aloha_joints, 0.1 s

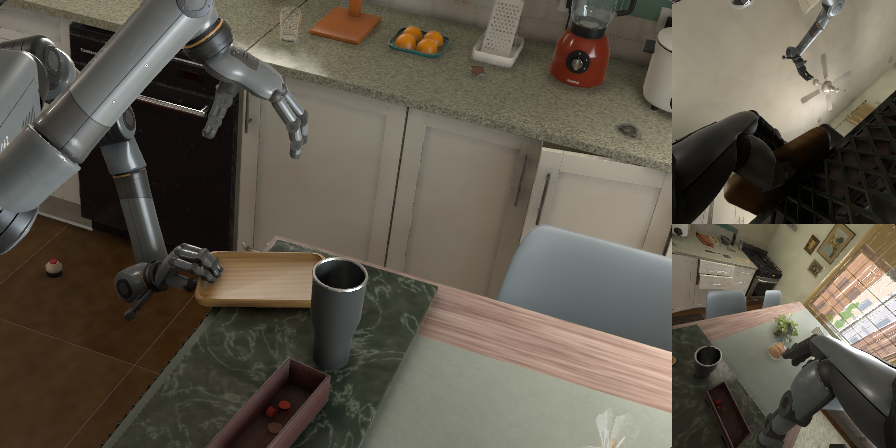R joints 99 78 -48 85 -92 100 -150, 531 -221 1518, 0 0 -100, 100 0 0, 96, tips 17 -13 122, 29 106 124, 6 107 125, -18 107 121. L joints 21 47 -88 67 -111 -100 159, 425 169 965, 94 -33 1, 5 13 -99, 3, tips 17 -35 123, 24 -55 124, 6 -53 124, -13 -50 120. Torso joints 820. Camera 640 -1405 2175, 1 83 -55, 99 5 9
[0.366, 0.820, -1.538, 1.167, -1.942, -1.751, 2.772, 0.03, 0.017, -0.035, 0.123, 0.024, -0.055, 0.124, 0.006, -0.053, 0.124, -0.013, -0.050, 0.120, 1.731, 1.369, -0.836, 1.487, -1.607, 1.747, -2.612, 1.00, 0.017, -0.013, 0.122, 0.029, 0.106, 0.124, 0.006, 0.107, 0.125, -0.018, 0.107, 0.121, 0.820]

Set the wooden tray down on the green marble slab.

[0.368, 0.835, -1.538, 1.191, -1.942, -1.744, 2.758, 0.00, 0.022, -0.072, 0.104, 0.022, -0.028, 0.110, 0.006, -0.047, 0.121, -0.013, -0.045, 0.117, 1.731, 1.368, -0.836, 1.486, -1.607, 1.747, -2.612, 1.00, 0.017, -0.013, 0.122, 0.029, 0.106, 0.124, 0.006, 0.107, 0.125, -0.018, 0.107, 0.121, 0.820]
